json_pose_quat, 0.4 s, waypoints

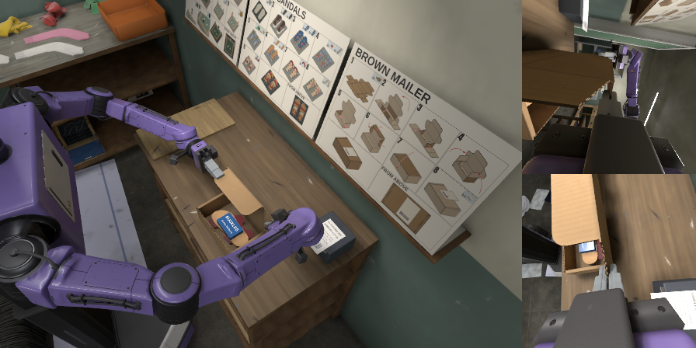R 607 -207 972, -15 60 -79, 97 22 -1, 6. L 520 -4 1019, 22 -97 -1, -3 -1 100, 2. Base. Camera 375 -688 1884, 24 57 -78, 92 -40 -1
{"right": {"position": [0.607, -0.207, 0.972], "rotation": [0.258, -0.591, -0.738, -0.198], "gripper": 0.006}, "left": {"position": [0.520, -0.004, 1.019], "rotation": [0.700, 0.705, 0.069, 0.090], "gripper": 0.002}, "base": [0.000, 0.000, 0.000]}

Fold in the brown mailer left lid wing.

{"right": {"position": [0.607, -0.206, 0.972], "rotation": [0.258, -0.590, -0.739, -0.197], "gripper": 0.000}, "left": {"position": [0.521, -0.004, 1.027], "rotation": [0.707, 0.692, 0.144, 0.013], "gripper": 0.030}}
